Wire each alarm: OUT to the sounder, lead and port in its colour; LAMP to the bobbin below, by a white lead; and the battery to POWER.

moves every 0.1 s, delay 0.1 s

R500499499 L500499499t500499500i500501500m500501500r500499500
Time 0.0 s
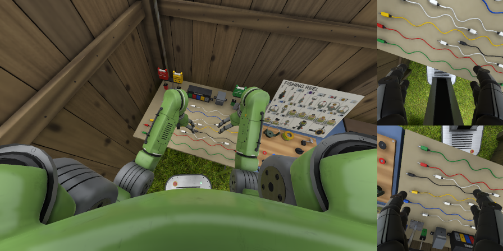C563 R560656324500600500400500497126t518426647i518574647m482574647r482426647e548621253 L487656323500600500600500503126t518574647i518426647m482426647r482574647e454613256

R507499501501498496500t500506500i500494500m500494500r500506500 L494499505503499502500t500494500i500506500m500506500r500494500
R520499505502495490500t500512500i500489500m500489500r500511500 L486499514506498505500t500488500i500512500m500512500r500488500
R534497513504491483500t500511500i500489500m500489500r500511500 L476498526511497509500t500489500i500512500m500512500r500488500
R546492523506488477500t500509499i500489499m500489499r500510499e501508509 L468495538517496512500t500491500i500511500m500511500r500489500e500502502
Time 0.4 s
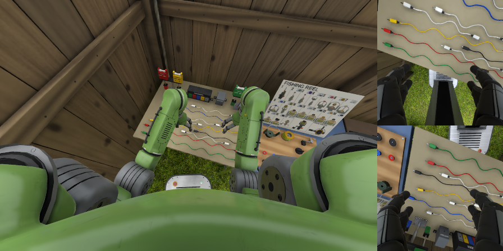C563 R568656327513599503401514490111t518437647i518564647m482564647r482436647e548622254 L481656330493599509600507506110t518563647i518437647m482437647r482563647e454614257

R554484533509486471500t500506500i500489500m500489500r500511500 L462489548522495514500t500494500i500511500m500511500r500489500
R557475540512485467500t500505500i500489500m500489500r500511500 L458481554526495516500t500495500i500511500m500511500r500489500
R555465543513484465500t500505500i500488500m500488500r500512500 L457473555529495517500t500495500i500511500m500511500r500489500
R550456542512484464500t500507500i500489500m500489500r500511500 L457466552529496517500t500493500i500511500m500511500r500489500
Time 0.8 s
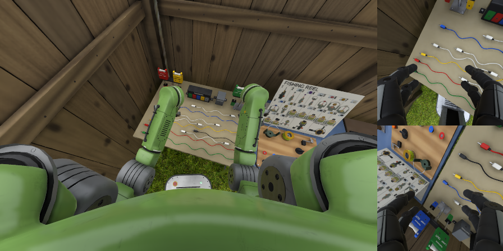C563 R593646343552582524422557475091t518444647i518551647m482551647r482449647e549627260 L464648353470587540595524519090t518556647i518449647m482449647r482551647e455617259

R543447541512484462500t500508500i500489500m500489500r500511500 L458459548530496517500t500492500i500511500m500511500r500489500
R534440541511484461500t500508500i500488500m500488500r500512500e500505502 L460452545530497518500t500491500i500512500m500512500r500489500e500515506
R523434540510484461500t500509500i500488500m500488500r500512500 L464446541530499519500t500491500i500512500m500512500r500488500
R513430538510484460500t500509500i500488500m500488500r500512500 L468440536530500519500t500491500i500512500m500512500r500488500
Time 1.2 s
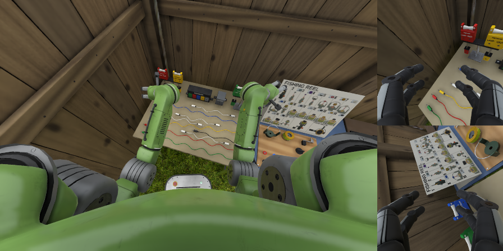C563 R609620362578540548470591472068t518454647i518537647m482537647r482463647e550628263 L446627374450553569587535535067t518546647i518463647m482463647r482538647e455621262

R500428536510483460500t500509500i500488500m500488500r500512500 L475435532531503520500t500492500i500512500m500512500r500488500
R488429534509483459500t500510500i500488500m500488500r500512500 L482431528531505521500t500490500i500513500m500513500r500487500
R475431531508483458500t500512500i500488500m500488500r500512500 L492428522530508523500t500488500i500511500m500511500r500488500
R463435528507482458500t500512500i500494500m500494500r500506500 L502427518529511525500t500488500i500506500m500506500r500494500
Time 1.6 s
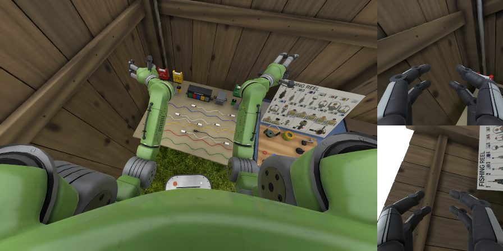C563 R606588378572488568532593483042t518466647i518523647m482523647r482476647e550630266 L438597387447504585578542547041t518534647i518477647m482477647r482523647e454624264

R451442525505481458500t500512500i500496500m500496500r500505500 L514430514528515528500t500487500i500504500m500504500r500496500
R442451521504482458500t500503499i500497499m500497499r500503499 L527436510525518530500t500495498i500509497m500509497r500491497
R435463517503482457500t500512496i500480493m500480493r500520493 L539450506520521532500t500482493i500528487m500528487r500472487
R429475514502481457500t500503500i500499500m500499500r500501500 L548467503514524534500t500496500i500499500m500499500r500501500
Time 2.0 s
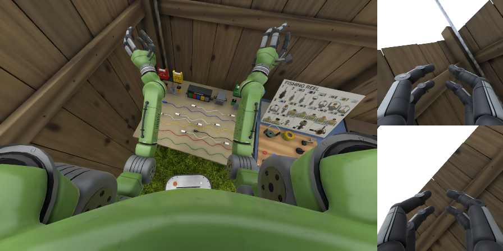C563 R581566388533451581582558502024t518477646i518516646m482516646r482484646e551631269 L450569392477456587569556546016t518521645i518489644m482489644r482511644e452627267

R426492512499481458500t500503501 L552491503505525534500t500489497i500511496m500511496r500490496
R425506510496481458500t500500501i500503501m500503501r500497501 L552515505496525534500t500505503i500485506m500487505r500513505
R428521506494481458500t500501501i500505501m500505501r500495501 L544538506487523532500m500491503r500509503
R432535502492481458500 L534558506479520528500
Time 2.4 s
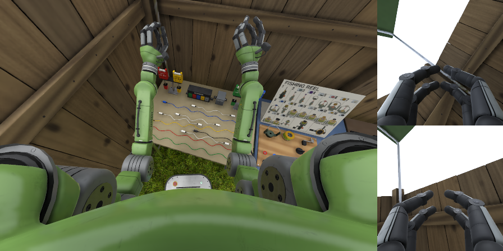C563 R549568393479451585597502525019t518480646i518515646m482515646r482485646e551632271 L472574395529461587546586523015t518517645i518486645m482486645r482514645e450624267

R439548498490482459500 L521570502474516526500t500502501
R447558494489482459500 L511575496472514525500
R458567490488482459500 L500576490470512523500
R469573486486483460500 L491573484470509521500
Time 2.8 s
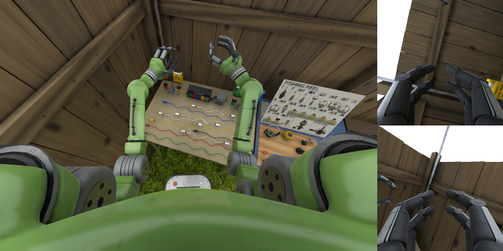C563 R525593391440489579574456550022t518481647i518519646m482519646r482481646e551631272 L479606394553511584513597479022t518519646i518481646m482481646r482519646e448617266

R482575481484484461500 L482569478471506520500
R494575476483485462500 L475565473471504520500
R507574471482486463500 L469561467471503519500
R518571467482486464500 L463555463471501518500
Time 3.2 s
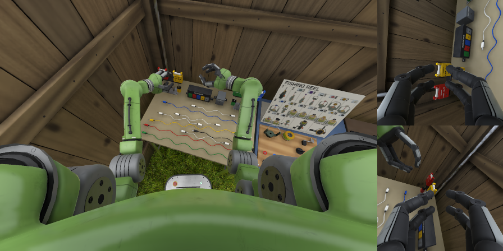C563 R521627381433543561531441575022t518481647i518519646m482519646r482481646e552629272 L468637383548558566485579441022t518519646i518481646m482481646r482519646e446613265

R529565464481487464500 L459548460471499518500
R538557461480487464500 L455542457471498519500
R546549458479488465500 L453535453472497519500e497495503
R553540457479489466500 L451528450473496519500e497498503
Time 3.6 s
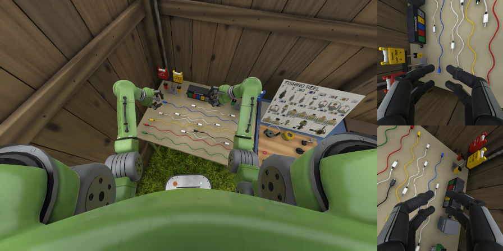C563 R537654364458585532489460591022t518481647i518519646m482519646r482481646e552627273 L449657364527589536471543415022t518519646i518481646m482481646r482519646e445610266

R553528459480491469500e500492502 L454519453475496517500e497500503
R548517464483492473500e500498503 L460512459479496515500e497500504
R538509472486494479500e500501503 L469506468484497512500e498499503
R529503480489496485500 L478502476488498509500
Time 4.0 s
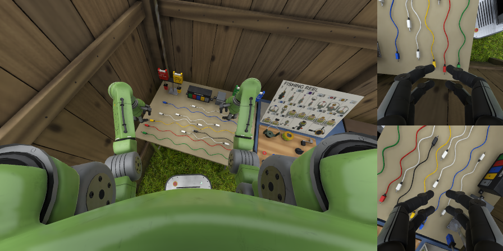C563 R558664349492599506468491594022t518481647i518519646m482519646r482481646e552627273 L430664346505600508471509405022t518519646i518481646m482481646r482519646e444611266

R518501488493498490500 L487500485493499505500
R507500494 L495500494497499502500
hold
hold
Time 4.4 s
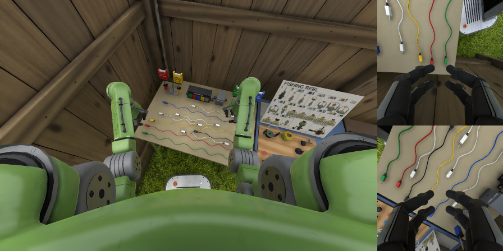C563 R563664345500600500466500594022t518481647i518519646m482519646r482481646e552626273 L427665342500600501472501404022t518519646i518481646m482481646r482519646e444611266

L501499499
hold
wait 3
B500500498
B500502489
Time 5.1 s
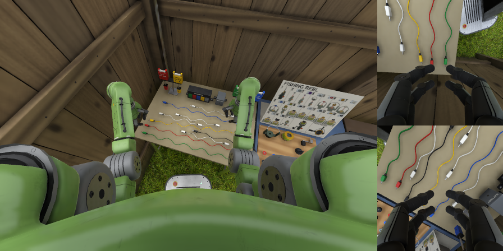C563 R563664346500600500466500594022t518481647i518519646m482519646r482481646e552626273 L427665342500600501472501404022t518519646i518481646m482481647r482519646e444611266

B501506474
B502509457
B503512444
B503513436
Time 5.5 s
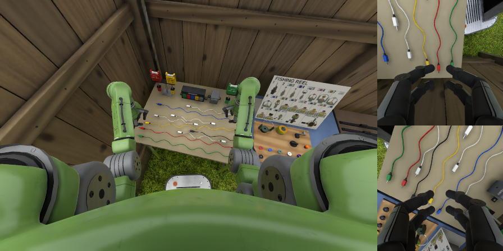C563 R563664346500600500466500594022t518481647i518519646m482519646r482481646e551626273 L427665342500600501472501404022t518519646i518481646m482481646r482519646e444611266

B503514434
B503513437
B503512444
R500499498 B502509457
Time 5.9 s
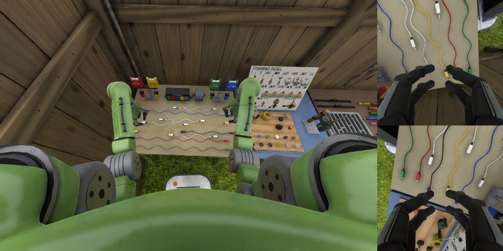C563 R563664346500600500466500594022t518481647i518519646m482519646r482481646e552626273 L427665342500600501472501404022t518519646i518481646m482481646r482519646e444611266

B501505473
B502502490
B509504499
B521510502
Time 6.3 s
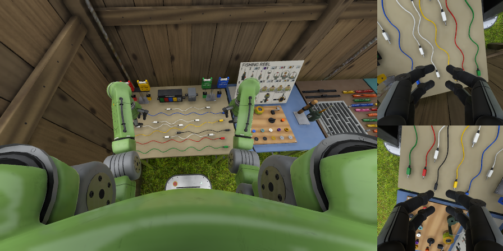C563 R563664346500600500466500594022t518481647i518519646m482519646r482481646e551626274 L427664342500600501472501404022t518519646i518481646m482481646r482519646e443611267

R499501502 B533516501
B542520500
B546522500
B545522500
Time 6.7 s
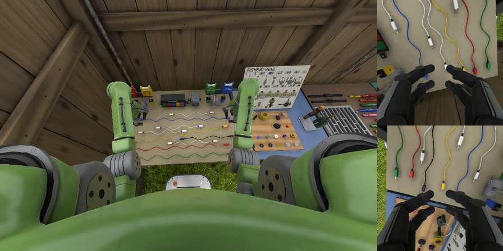C563 R563664346500600500466500594022t518481647i518519646m482519646r482481646e551626274 L427665342500600501472501404022t518519646i518481646m482481646r482519646e444611267

B539519500
B529514500
B516508500
hold
